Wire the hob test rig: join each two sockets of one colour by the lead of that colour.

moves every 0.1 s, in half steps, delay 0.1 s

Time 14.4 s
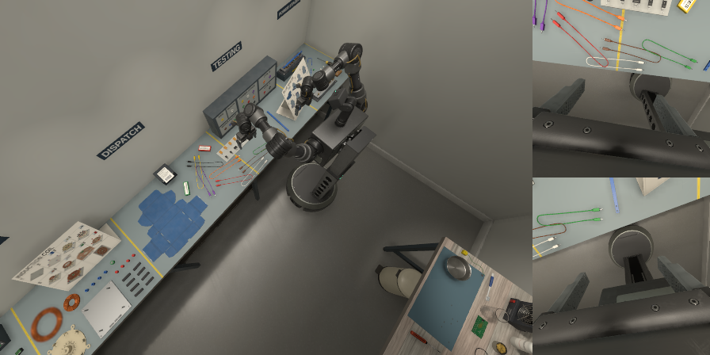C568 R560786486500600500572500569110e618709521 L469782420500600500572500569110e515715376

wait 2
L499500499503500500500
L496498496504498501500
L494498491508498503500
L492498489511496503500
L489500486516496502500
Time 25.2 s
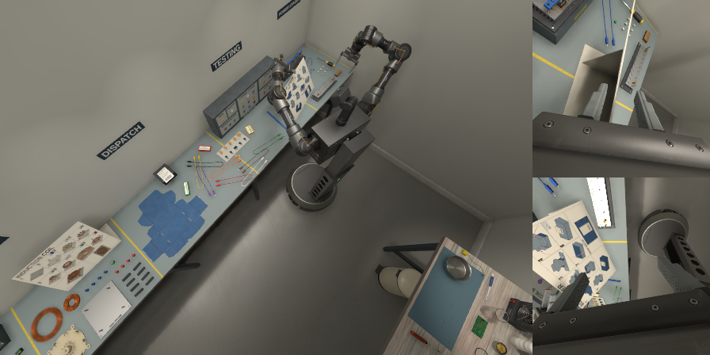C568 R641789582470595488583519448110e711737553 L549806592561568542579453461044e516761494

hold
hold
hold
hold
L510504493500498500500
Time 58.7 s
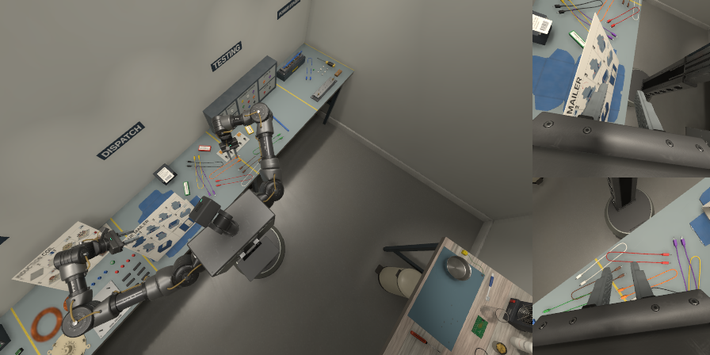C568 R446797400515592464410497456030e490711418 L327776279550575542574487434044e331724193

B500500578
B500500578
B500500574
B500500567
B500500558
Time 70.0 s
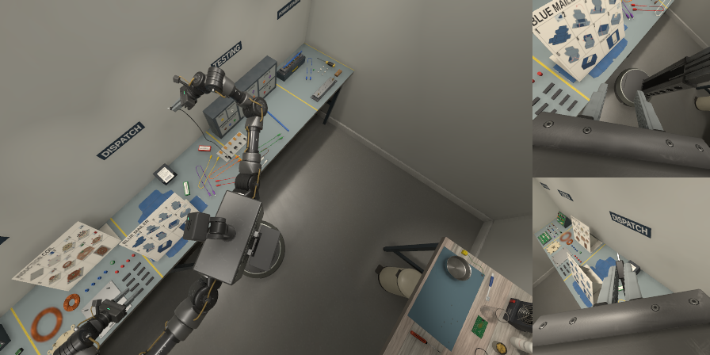C568 R384702423417551478478505597011e486709427 L339776212526575560596487475044e378724140

R518448390497472503500
R521466379501468496500e497472489
R518480401503474494500e496476490
R512494446501486496500
hold
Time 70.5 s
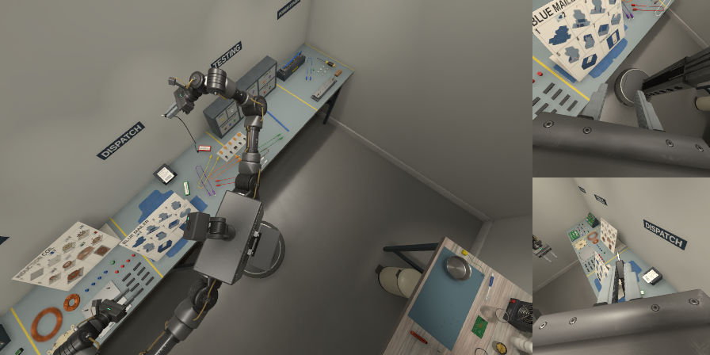C568 R389689399421547461459507591011e485704424 L339776212526575560596487475044e378724140

hold
hold
hold
hold
R500498494
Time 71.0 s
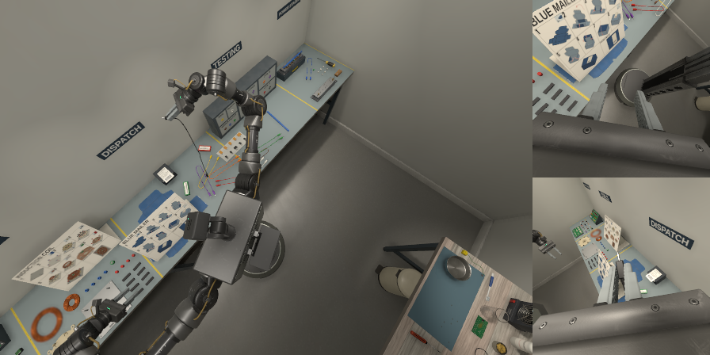C568 R390690398422548459457508590011e485704424 L339776212526576560596487475044e378724140

hold
hold
hold
hold
hold
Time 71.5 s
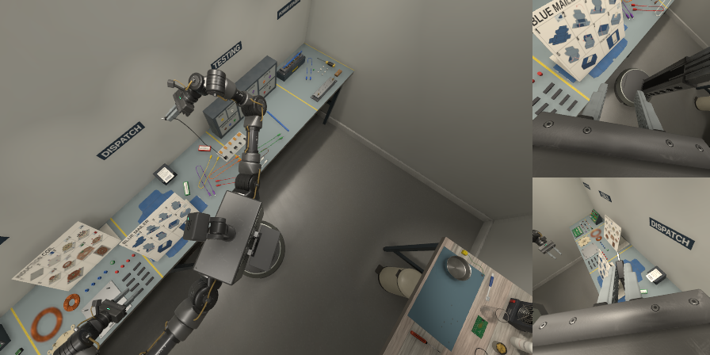C568 R390689397422548459457508590011e485704424 L339776212526575560596487475044e378724140

hold
hold
hold
hold
hold
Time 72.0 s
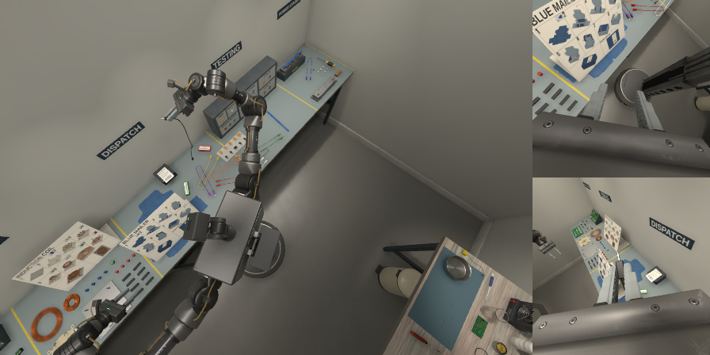C568 R390689397422548459457508590011e485704424 L339776212526575560596487475044e378724140

hold
hold
hold
hold
hold
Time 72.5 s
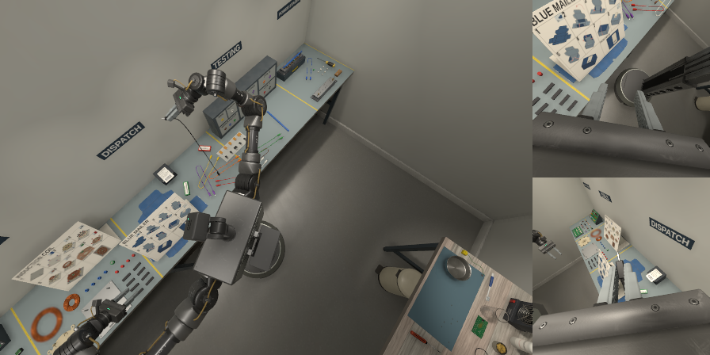C568 R390689397422548459457508590011e485704424 L339776212526575560596487475044e378724140

hold
hold
hold
hold
hold
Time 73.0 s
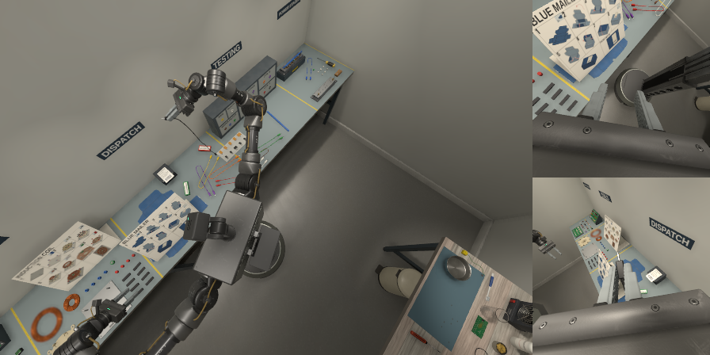C568 R390689397422548459457508590011e485704424 L339776212526575560596487475044e378724140

hold
hold
hold
hold
hold
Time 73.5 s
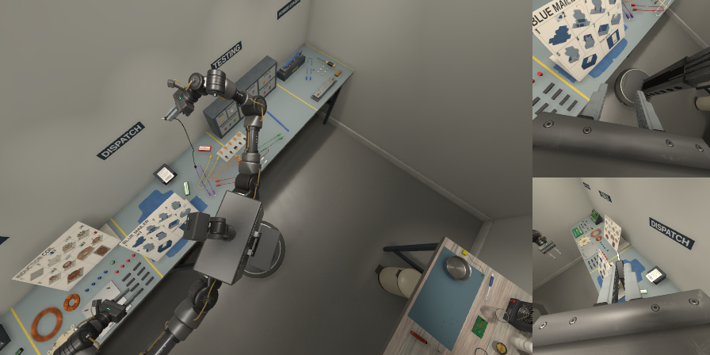C568 R390689397422548459457508590011e485704424 L339776212526575560596487475044e378724140

hold
hold
hold
hold
hold
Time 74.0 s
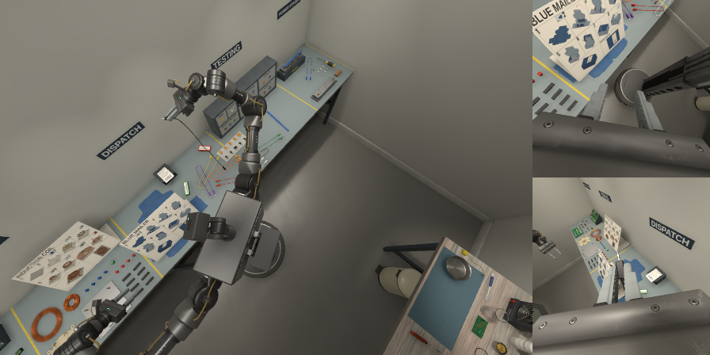C568 R390689397422548459457508590011e485704424 L339776212526575560596487475044e378724140

hold
hold
hold
hold
hold
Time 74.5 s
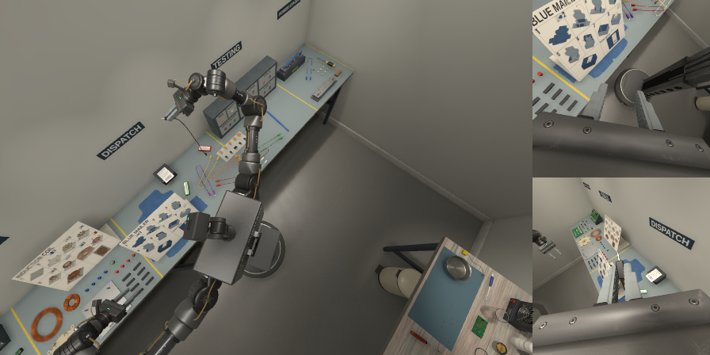C568 R390689397422548459457508590011e485704424 L339776212526575560596487475044e378724140

hold
hold
hold
hold
hold
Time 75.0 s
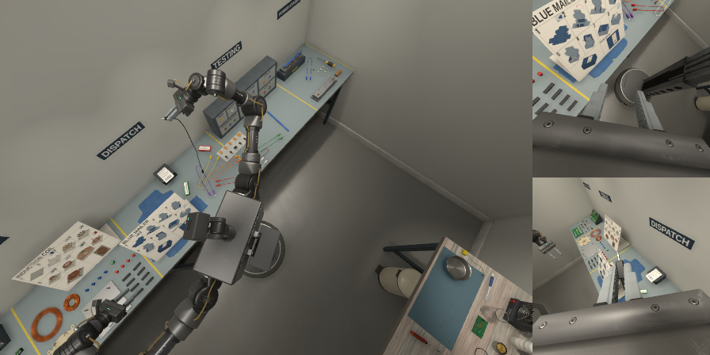C568 R390689397422548459457508590011e485704424 L339776212526575560596487475044e378724140

hold
hold
hold
hold
hold
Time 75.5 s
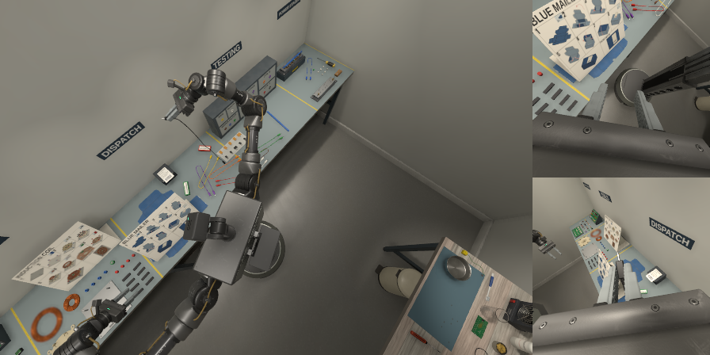C568 R390689397422548459457508590011e485704424 L339776212526575560596487475044e378724140

hold
hold
hold
hold
hold
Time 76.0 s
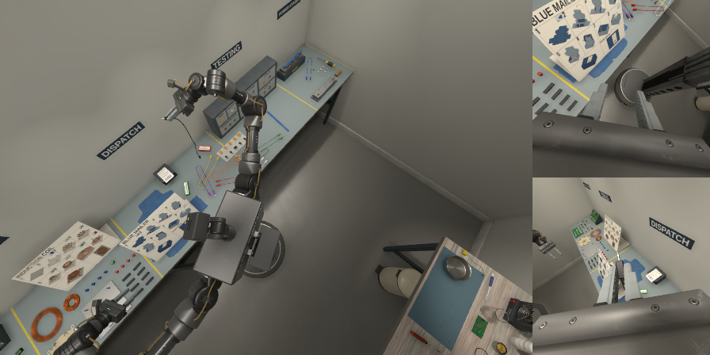C568 R390689397422548459457508590011e485704424 L339776212526575560596487475044e378724140

hold
hold
hold
hold
hold
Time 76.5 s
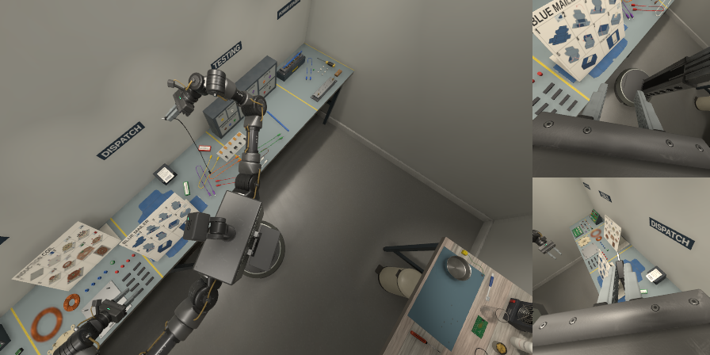C568 R390689397422548459457508590011e485704424 L339776212526575560596487475044e378724140

hold
hold
hold
hold
hold
